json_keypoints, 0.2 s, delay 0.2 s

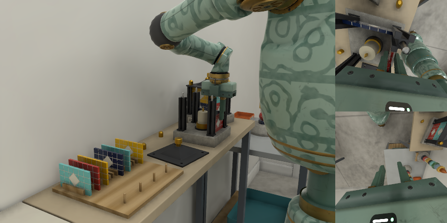R 361 -347 372, 1 0 -100, 78 62 1, 34. L 426 -7 91, 0 -1 -100, -88 -47 0, 18. Base. Camera -383 701 379, 82 -51 -25, -53 -85 0
{"right": {"points": [359.4, -347.6, 491.6, 339.7, -364.4, 371.3, 382.2, -330.4, 371.9]}, "left": {"points": [426.3, -6.3, 211.1, 409.8, -16.2, 91.1, 443.2, 1.5, 91.0]}, "base": [0.0, 0.0, 0.000]}

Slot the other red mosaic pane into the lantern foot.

{"left": {"points": [426.8, -6.7, 243.7, 410.3, -16.6, 123.8, 443.7, 1.1, 123.7]}, "base": [0.0, 0.1, -0.001]}
